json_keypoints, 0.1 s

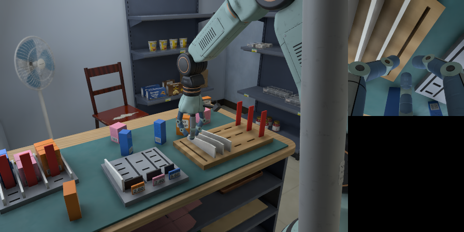R 435 33 960, 0 1 -100, 5 100 1, 22, tips 0 -19 147, 16 9 146, -16 10 147. Base. Camera -195 536 1378, 76 -52 -40, -57 -82 -3
{"arm": {"points": [435.0, 31.6, 1079.7, 434.2, 11.8, 959.6, 436.3, 53.5, 959.9], "thumb": [0.0, -19.2, 146.9], "index": [16.1, 9.4, 146.2], "middle": [-16.0, 9.5, 146.6]}, "base": [0.0, 0.0, 0.000]}

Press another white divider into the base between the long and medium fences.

{"arm": {"points": [431.2, 3.8, 1069.4, 430.7, -17.3, 949.5, 433.2, 24.1, 949.4], "thumb": [0.0, -18.9, 146.4], "index": [15.5, 9.6, 146.1], "middle": [-16.0, 9.4, 146.6]}, "base": [-0.1, 0.0, 0.000]}
